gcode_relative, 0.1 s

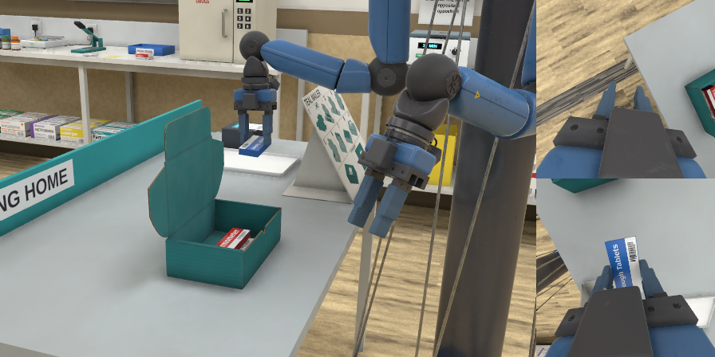R 276 -399 176, 5 12 -99, 58 -81 -7, 49. L 496 222 220, 46 -1 -89, -2 -100 0, 34. Base. Camera 1080 796 546, -55 -78 -31, -82 57 2

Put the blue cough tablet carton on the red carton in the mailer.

T1 G91 G1 X14.4 Y24.7 Z-0.4 A0.0 B-0.2 C0.0 S44.3
